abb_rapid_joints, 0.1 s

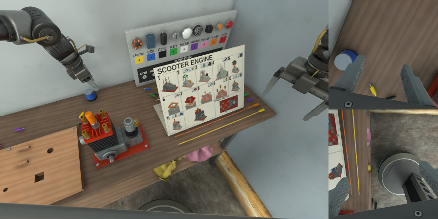R joints 140 46 -131 125 -70 25 -150, 428 -341 266, 0 0 -100, -76 -65 0, 110. L joints 107 40 -124 82 -55 17 -96, 625 350 130, 16 -18 -97, -78 -62 -1, 59. Torso joints 742. Base. Camera 125 4 607, 61 3 -79, 5 -100 0
T_ROB_R: MoveAbsJ [139.7,45.8,-131.3,124.6,-69.7,25.4,-149.7], vmax, fine, tool0;
T_ROB_R: g_MoveTo 110.0;
T_ROB_L: MoveAbsJ [107.2,40.2,-124.4,82.2,-54.5,17.2,-96.5], vmax, fine, tool0;
T_ROB_L: g_MoveTo 58.7;
Set_torso [742.2];
Set_base [0.0,0.0,0.0];

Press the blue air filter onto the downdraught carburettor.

T_ROB_R: MoveAbsJ [139.7,45.8,-131.4,124.6,-69.6,25.3,-149.7], vmax, fine, tool0;
T_ROB_L: MoveAbsJ [102.6,41.3,-124.7,72.4,-51.0,20.1,-102.9], vmax, fine, tool0;
